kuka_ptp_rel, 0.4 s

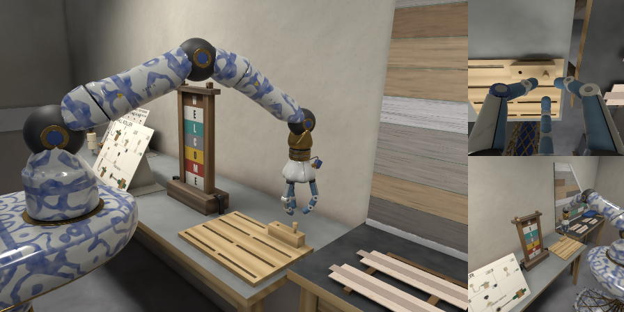R joints 18 58 -6 67 7 54 97, 612 -219 91, 1 -1 -100, -54 -84 0, 32, tips 0 -24 146, 21 12 146, -21 13 147. Torso joints 590. Base. Camera -153 -739 497, 67 69 -27, 72 -70 2

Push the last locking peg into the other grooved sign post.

PTP_REL {A1 0.01, A2 1.42, A3 0.08, A4 -0.12, A5 0.10, A6 -1.29, A7 -0.27}
GRIP(31.5)
